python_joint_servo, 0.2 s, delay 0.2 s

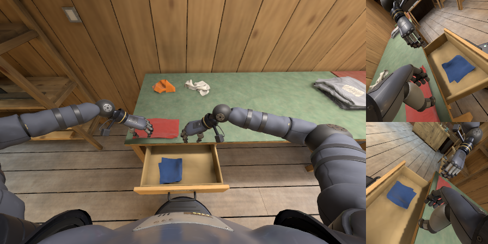R joints 64 41 -85 107 86 -50 -30, 435 -47 901, -1 0 -100, 3 100 0, 43, tips 15 18 124, 21 76 125, 4 76 125, -13 77 122, -28 78 109. L joints 78 60 -102 100 114 -46 -61, 467 212 901, 0 0 -100, -8 100 0, 43, tips 15 -18 124, 21 -76 125, 4 -76 125, -12 -77 121, -28 -78 109. Torso joints 748. Base. Head 0 52. Camera 125 0 1453, 62 0 -79, 0 -100 0
right.servo_j([1.117, 0.715, -1.483, 1.861, 1.495, -0.880, -0.520])
right.gripper.move(0.043)
right.move_thumb(0.015, 0.018, 0.124)
right.move_index(0.021, 0.076, 0.125)
right.move_middle(0.004, 0.076, 0.125)
right.move_ring(-0.013, 0.077, 0.122)
right.move_little(-0.028, 0.078, 0.109)
left.servo_j([1.363, 1.043, -1.772, 1.752, 1.982, -0.809, -1.068])
left.gripper.move(0.043)
left.move_thumb(0.015, -0.018, 0.124)
left.move_index(0.021, -0.076, 0.125)
left.move_middle(0.004, -0.076, 0.125)
left.move_ring(-0.012, -0.077, 0.121)
left.move_little(-0.028, -0.078, 0.109)
torso.move(0.748)
base.move(0.000, 0.000, 0.000)
head.move(0.000, 0.907)

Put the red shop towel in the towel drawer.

right.servo_j([1.149, 0.466, -1.493, 1.623, 1.502, -0.893, -0.535])
right.gripper.move(0.044)
right.move_thumb(0.015, 0.017, 0.124)
right.move_little(-0.028, 0.079, 0.109)
left.servo_j([1.346, 0.829, -1.718, 1.398, 2.112, -0.923, -1.235])
left.gripper.move(0.044)
left.move_thumb(0.015, -0.017, 0.124)
left.move_little(-0.028, -0.079, 0.109)
